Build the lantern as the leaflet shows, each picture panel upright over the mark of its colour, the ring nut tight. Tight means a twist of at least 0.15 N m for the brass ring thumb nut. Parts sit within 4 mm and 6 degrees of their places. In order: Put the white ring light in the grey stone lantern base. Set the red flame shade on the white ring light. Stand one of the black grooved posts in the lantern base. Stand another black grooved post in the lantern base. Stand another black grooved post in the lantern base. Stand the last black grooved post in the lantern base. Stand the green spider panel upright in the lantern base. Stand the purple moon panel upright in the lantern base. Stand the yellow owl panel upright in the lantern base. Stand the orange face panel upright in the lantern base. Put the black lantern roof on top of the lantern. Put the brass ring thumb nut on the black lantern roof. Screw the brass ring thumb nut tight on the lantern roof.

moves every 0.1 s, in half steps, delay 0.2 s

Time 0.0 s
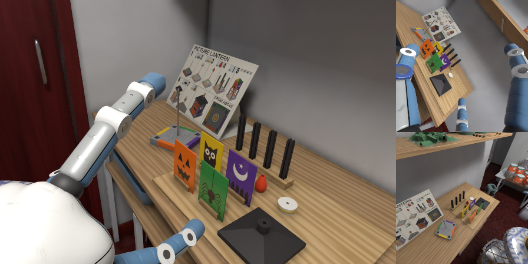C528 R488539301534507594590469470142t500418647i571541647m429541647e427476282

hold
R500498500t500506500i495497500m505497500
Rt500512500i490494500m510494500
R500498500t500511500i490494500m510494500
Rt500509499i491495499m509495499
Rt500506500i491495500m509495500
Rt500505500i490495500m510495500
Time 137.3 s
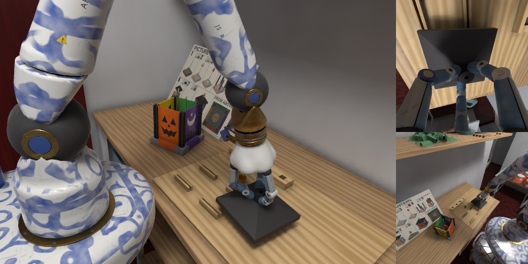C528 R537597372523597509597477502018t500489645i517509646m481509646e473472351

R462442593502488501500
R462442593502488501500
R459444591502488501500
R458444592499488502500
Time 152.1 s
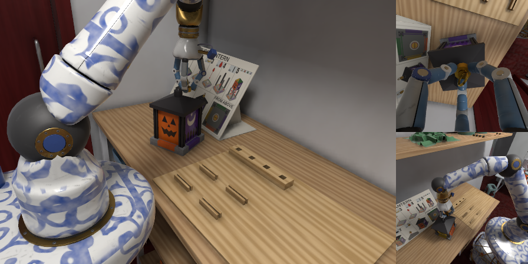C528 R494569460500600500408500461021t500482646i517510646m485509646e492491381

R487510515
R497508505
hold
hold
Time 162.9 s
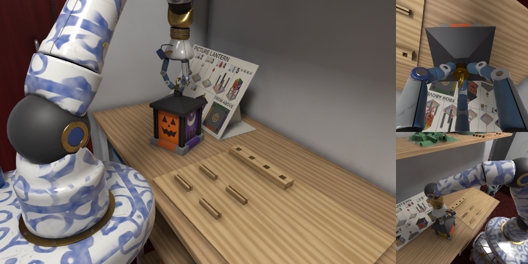C528 R490572465498600501472498596021t500480646i516510646m485510647e468485390

R498500496500612500500
R498500496500610500500t500508497m509490494
R498500496499610502500
R498500496499610502500e473500511
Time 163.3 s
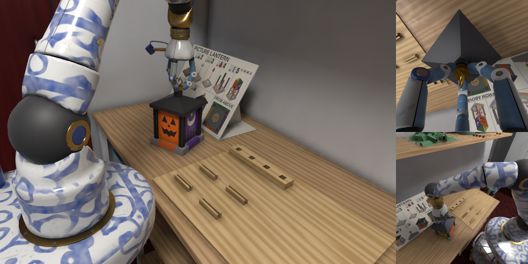C528 R490572465499600502558499581021t500481646i516510646m485510646e464484391

R497500498499610502500
R497500498497610501500
R497500498499610502500
R497500498499612502500i491493495m508489495
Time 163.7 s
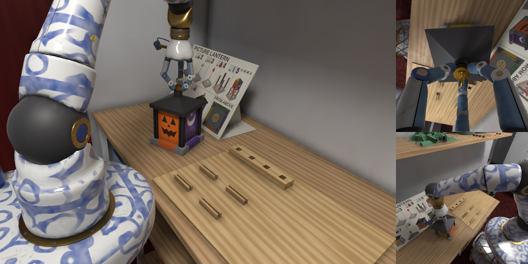C528 R490572465500600502597500526021t500480646i516510646m485510646e459484393

R497500498499612502500
R496500499497610501500
R496500499497610501500
R496500499500610500500
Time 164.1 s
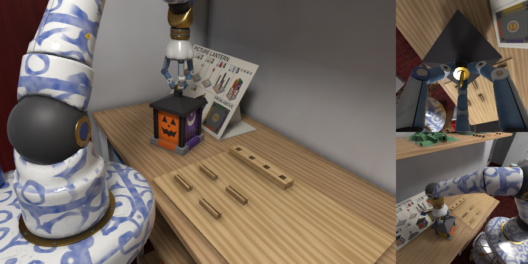C528 R490572465500600501580501440021t500480646i517509646m486510646e455485394

R497502501500612500500
R497502501499612502500i490495495m507489495
R497500501497612501500
R497500501497606501500
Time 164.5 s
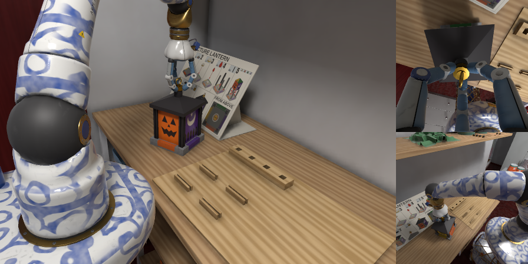C528 R490572465500600501512501401021t500480646i516509646m485509646e451486396

R499502502500588500500
R499502502500566500500
R499500502500536500500
hold
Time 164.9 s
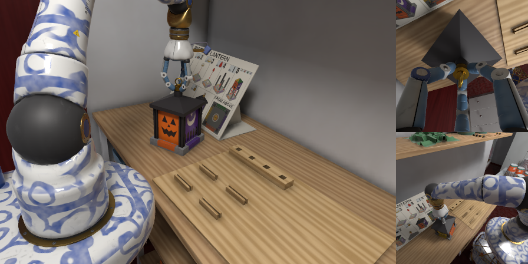C528 R489573465500600501456501410021t500480646i516509646m485509646e447488398

Ri492494496m507490495
hold
Rt500507497i494495497m506493496
R499500502500500500500t500502499i498499499m502497499
Rt500499500i500501500m499500500
R500500500500480500500t500499500i501501500m499500500
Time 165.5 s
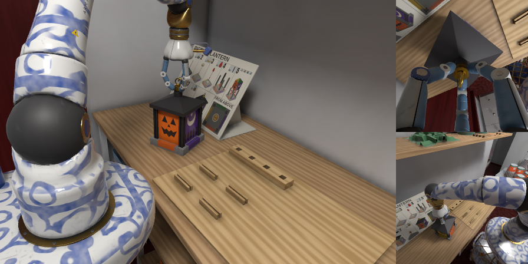C528 R489572465500600501454501411022t500479646i516509646m485509646e447488398

R500502500500454500500t500498500i501501500m498500500
R500500500500424500500t500498500i502501500m498501500
R500500500500400500500t500496500i503501500m497502500
R502500501500390500500t500497500
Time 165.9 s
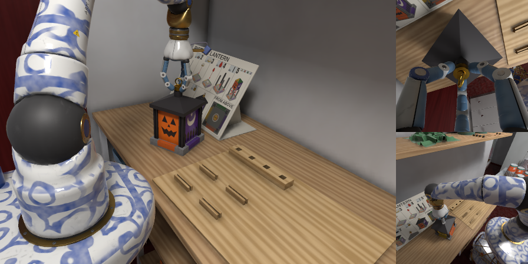C528 R489573465500600501492501400028t500476647i519511646m483510647e448487397

R502500501500390500500t500499500m496502500
R500498500501390498500i502501500
R501498498501388498500
R500500500500388500500e515496493
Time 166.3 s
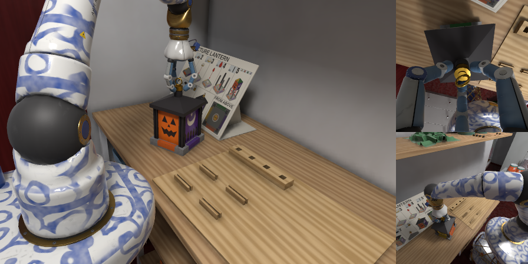C528 R489573465501600501558500419033t500474647i521512646m479512647e453486395

R500500500500388500500
R500500500500388500500
R500498500500388500500
R500498500500390500500
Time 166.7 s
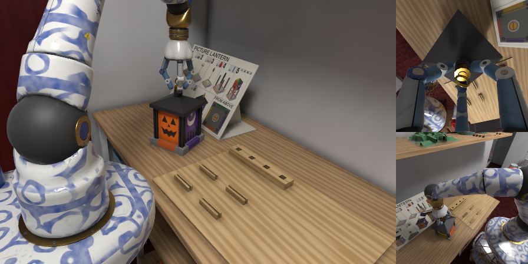C528 R489573465501600501599499486034t500475647i522513646m478513647e457485394

R500500500500390500500
R500500500500388500500
R500500500500388500500
R500498500500388500500
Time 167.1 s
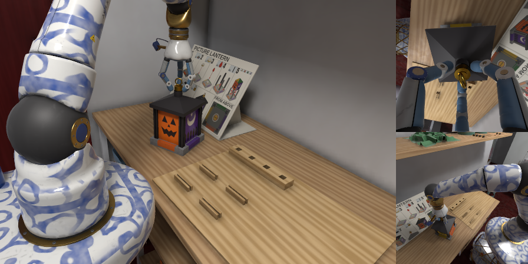C528 R489573465501600501573499569034t500475647i522513646m478513647e461484392

R500498500500388500500
R500500500500390500500
R500500500500390500500
R500500500500388500500
